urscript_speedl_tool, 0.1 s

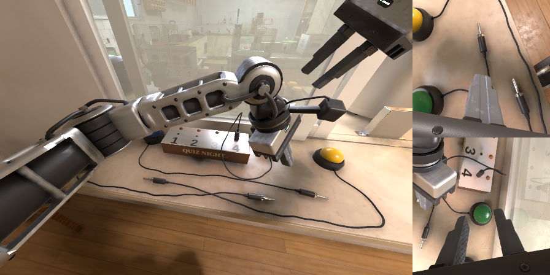R 219 81 293, -38 88 28, -18 -37 91, 34. L 189 248 213, 53 85 -5, -61 34 -71, 0. Base. Head -3 40. Camera 372, 0 64 77, 100 0 0

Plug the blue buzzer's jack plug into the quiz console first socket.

speedl(in_tool([0.000, 0.000, 0.000, 0.00, 0.00, 0.00]), a=5) # right
rq_move(177) # right
speedl(in_tool([0.025, -0.003, 0.030, 0.03, 0.23, -0.29]), a=5) # left
rq_move(202) # left
set_base([0.000, 0.000, 0.00])
set_head([0.00, 0.00])
